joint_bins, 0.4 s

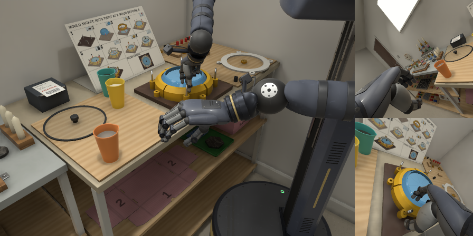R joints 61 14 -110 96 46 -102 164, 405 -86 897, 1 3 -100, 35 -94 -3, 58, tips 15 11 125, 24 83 125, 6 84 125, -10 41 63, -22 40 57. L joints -45 31 10 128 -19 -24 53, 374 355 992, 50 7 -87, -86 -11 -50, 44, tips 15 -18 124, 21 -76 125, 4 -77 125, -12 -77 121, -27 -78 109. Torso joints 877. Base. Camera 292 866 1396, 13 -82 -56, -99 -15 -1

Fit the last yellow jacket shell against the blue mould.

128 128 128 128 128 128 128 155 128 128 128 128 127 128 129 127 129 128 128 130 129 128 129 128 128 128 128 128 128 128 116 128 128 128 128 128 128 128 128 128 128 128 128 128 128 128 128 128 128 128
